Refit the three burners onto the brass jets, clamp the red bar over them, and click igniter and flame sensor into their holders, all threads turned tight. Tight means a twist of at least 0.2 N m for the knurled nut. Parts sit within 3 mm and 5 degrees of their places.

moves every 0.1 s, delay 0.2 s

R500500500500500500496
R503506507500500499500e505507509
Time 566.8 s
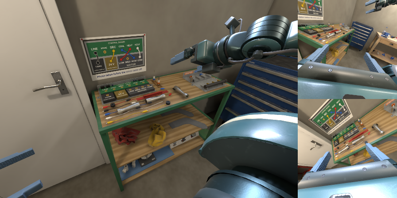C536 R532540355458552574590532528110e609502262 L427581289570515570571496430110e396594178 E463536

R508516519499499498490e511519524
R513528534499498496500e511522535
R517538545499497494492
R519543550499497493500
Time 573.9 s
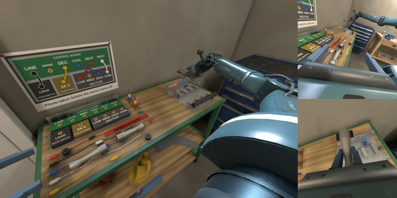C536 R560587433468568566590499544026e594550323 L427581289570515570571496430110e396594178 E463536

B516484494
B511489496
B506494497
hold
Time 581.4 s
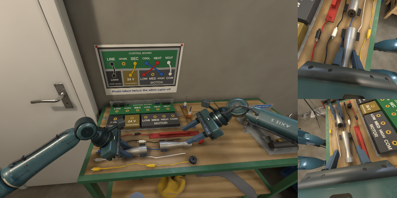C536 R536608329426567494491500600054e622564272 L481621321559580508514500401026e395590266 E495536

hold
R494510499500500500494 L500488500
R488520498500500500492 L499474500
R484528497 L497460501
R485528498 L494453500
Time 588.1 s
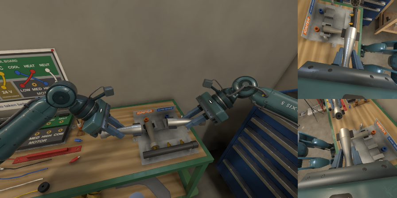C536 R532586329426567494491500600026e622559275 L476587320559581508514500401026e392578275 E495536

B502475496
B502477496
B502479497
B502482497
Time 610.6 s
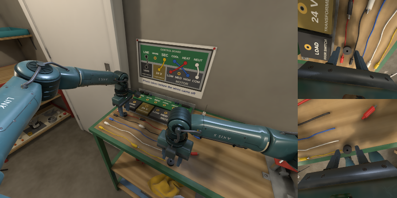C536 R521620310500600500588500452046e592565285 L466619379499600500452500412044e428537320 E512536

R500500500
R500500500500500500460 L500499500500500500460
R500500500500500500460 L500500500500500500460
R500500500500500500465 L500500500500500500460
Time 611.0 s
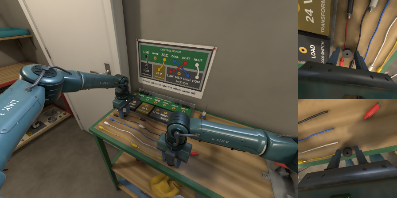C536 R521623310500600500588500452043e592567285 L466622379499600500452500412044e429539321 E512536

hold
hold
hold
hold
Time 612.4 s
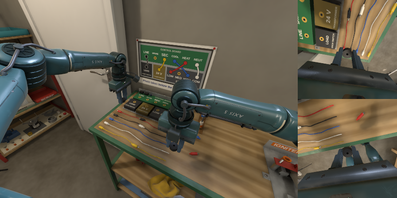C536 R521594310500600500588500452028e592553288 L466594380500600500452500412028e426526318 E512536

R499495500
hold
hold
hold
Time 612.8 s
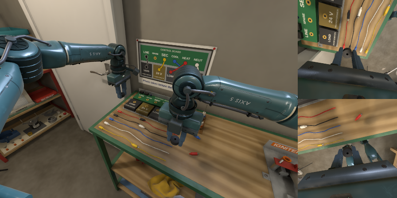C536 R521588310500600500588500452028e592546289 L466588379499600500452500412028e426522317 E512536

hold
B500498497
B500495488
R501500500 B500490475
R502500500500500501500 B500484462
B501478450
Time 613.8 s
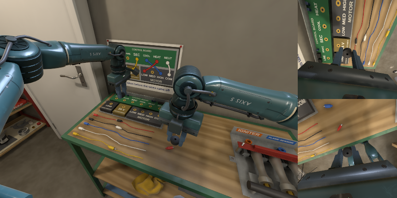C536 R521588310500600500588500452028e589546291 L466588379499600500452500412028e422522315 E512536

B499467421
B499467423
B500469427
B500471433
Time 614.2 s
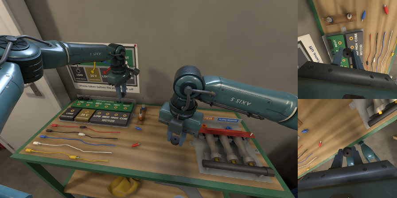C536 R521588310500600500588500452028e588546291 L466588379499600500452499412028e421522315 E512536

B500475440
B500479450
B500484462
L499500500500500499500 B500489475
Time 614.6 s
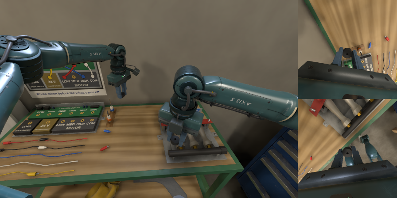C536 R521588310500600500588500452028e590546291 L466588379499600500452499412028e423522316 E512536

B500495488
hold
hold
hold
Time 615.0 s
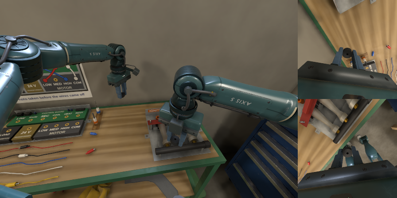C536 R521588310500600500588500452028e592546289 L466588379499600500452500412028e425522317 E512536

hold
R504501505500490500500 L504501498500490500500
R507502510500478500500 L507502495500478500500
R512504516500467500500 L511503492500466500500
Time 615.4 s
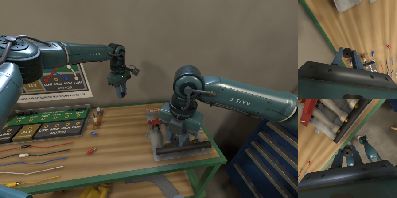C536 R521588310500600500588500453028e592546289 L466588379500600500453500412028e426522317 E512536

R515505520501459501500 L514503490500458500500
R516505522501455501500 L516504489500453501500
R516504523501453500500 L516505489500452501500e504498500
R516504523501452500500 L515505489500452500500
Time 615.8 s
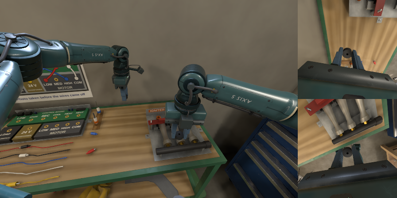C536 R526590318500600500600500501028e594547288 L471589376500600500503500400028e426521317 E512536

R516505523501452500500 L515504489501451500500
R516505523501453500500 L516504489501451500500e504498500
R516505523501453500500 L517504489500452500500e505500501
R516504523501452500500 L516505490500452500500
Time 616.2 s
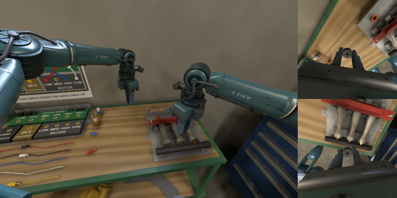C536 R533592327500600500577500564028e596547287 L478591371500600500567500425028e428519317 E512536

R516504523501452500500 L516504489500452500500
R516505522501452500500 L515504489500451500500e505500501
R516505522501452500500 L515504489500451500500e506501502
R515505523501452500500 L515505489500452500500
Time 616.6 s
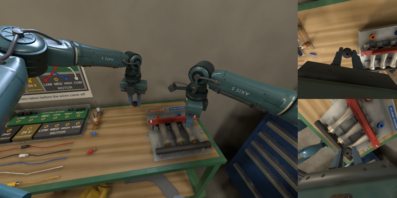C536 R540594337500600500519500598028e596547287 L484593366500600500599500485028e431518317 E512536

R516505523500453500500 L516504489500452500500e509498501
R516505522500453500500 L516504489500451501500e508501501
R516505522501452500500 L516505489500451501500
R516505523501452500500 L516505489500452500500
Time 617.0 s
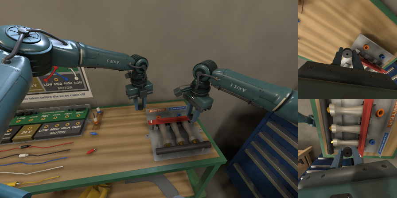C536 R546596346500600500453501588028e594546288 L491595362500600500585500553028e434518318 E512536

R516505523501453500500 L516504489500452500500e510499501
R515504522501453500500 L515504490500452500500e509500501
R515504521501455500500 L514505490500455500500e510498500
R512504517501463500500 L512503492500463500500
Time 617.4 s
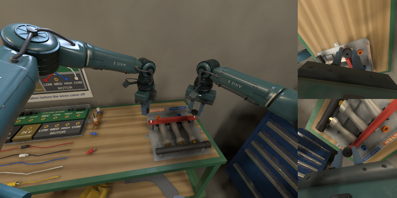C536 R553598356500600500408500538028e590546290 L498597357500600500532500595028e438517318 E512536

R509503512501474500500 L508502494500473500500
R504501507501486500500 L504501497500485500500
hold
hold
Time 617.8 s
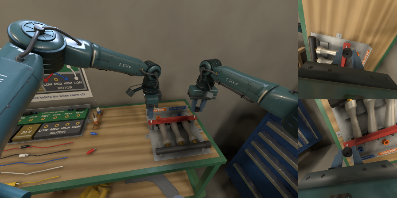C536 R558600362500600500400500492028e585546292 L502598354500600500484500599028e442516318 E512536

hold
hold
R500508498500500498500 L502507500502500500500
R500517497500500497500 L503515500
R501520498 L503518499502500499500
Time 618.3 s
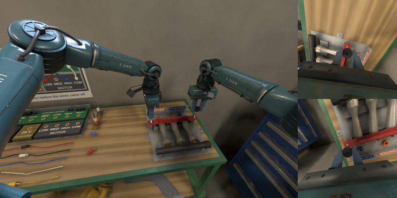C536 R558600363500600500400500491028e585546292 L502599354500600500482500598028e443516318 E512536

R500516500 L501516500
R500513500 L500513500
R500512500 L500511500
R501508500 L500508500
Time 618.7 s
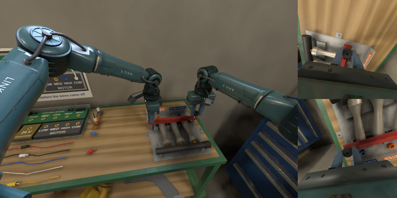C536 R558607362502600500400502491028e585549292 L503606354501600502482498598028e444518319 E512536

hold
hold
R501501500500525499500 L500501499500525501500
R501501500500550500500 L500501499500550501500
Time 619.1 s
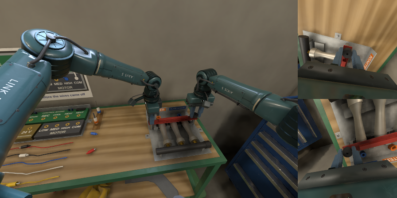C536 R558609362502600500400502490028e585550292 L503608354501600502482498598028e444520319 E512536

R501502500500561500500 L500501499500561500500
R502502499499563500500 L500501499499563500500
R502502499499563500500 L500501499499563501500
R502502499499563500500 L500501498500563501500
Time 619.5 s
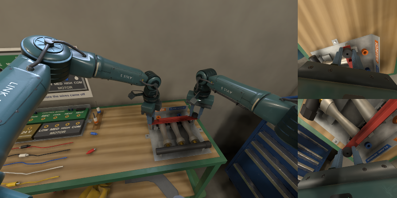C536 R557609362502600500416502554028e584550292 L503608354502600502547497588028e442523320 E512536

R502502499499563500500 L500501498500563501500
R502502498499564500500 L499501498499563501500e498506501
R502502498499564500500 L499501498499563501500
R502502498499563500500 L499501498499563501500
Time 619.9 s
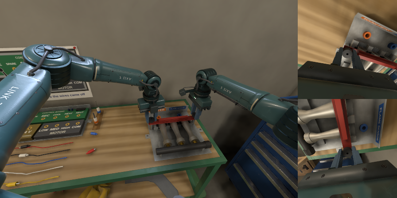C536 R557609362501600499490501599028e584551292 L503608354502600501598498518028e440527321 E512536

R502502498499563500500 L499501498499563501500
R502502497499563500500 L498501498499563501500
R502502497499564501500 L498501498500563501500
R502502497499564501500 L498501498500563501500
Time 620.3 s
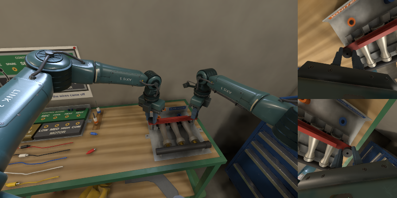C536 R557609362501600500571500570028e584551292 L503608354501600499575499434028e439530321 E512536

R502502497499563501500 L498502498500563501500e501504501
R501502497499563501500 L498502498500563501500
R501502497499563501500 L497502499500563501500
R501502497499563501500 L497502499500563501500
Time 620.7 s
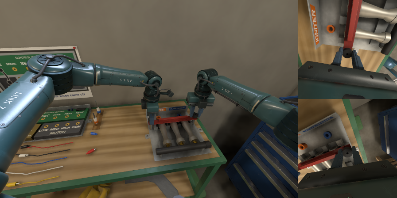C536 R557609363500600501599500488028e585552291 L503608354500600500496500400028e439533321 E512536

R500502497499563501500 L497502499500563501500
R500502497499564501500 L498502499500563501500
R500502497500564501500 L498502500500563501500e499502500
R500502498500563501500 L498502500500563501500
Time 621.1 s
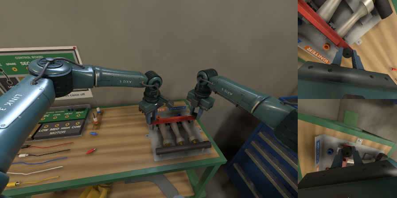C536 R558609362501600502552501415028e585553291 L503608354500600501419500441028e438535322 E512536

R500502498500563501500 L498502500500563501500
R500502498500555501510 L498502500500555501510
R500502498500513501507 L498502500500514501507
R500501500500468501500 L499502500500468501500
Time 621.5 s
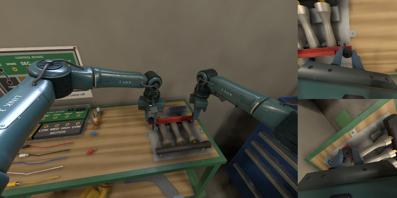C536 R558609362502600502466502406028e585554291 L503608354500600501403500526028e437536322 E512536

R499499501500443500500 L500499500501443501500e504495500
R499499500500438500500 L500499500501438500500
R499500499500437500500 L500500500500438500500
R500500500500438500500 L500500500500438500500e503496500
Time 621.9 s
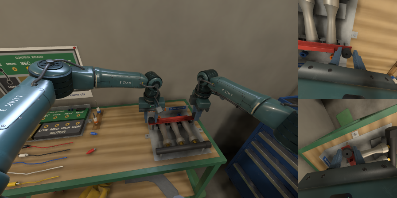C536 R558610362501600501509501400035e585554291 L503608354498600501402499482035e437536322 E512536

R500500500500438500500 L500500500500437500500
R500500500500438500500 L500499500501438500500
R500500500501438500500 L500500499500438500500e501493499
R500500500500438500500 L501500499500438499500
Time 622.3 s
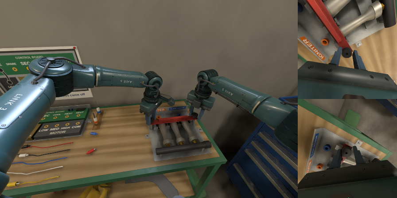C536 R558610362500600500584500445035e585553291 L503608354499600500453499412035e438535322 E512536

R500500500500437500500 L501500500501437500500
R499500500500437500500 L500500500500438500500
R500500500500438500500 L500500500500438500500
R500500500500438500500 L500500500500438500500
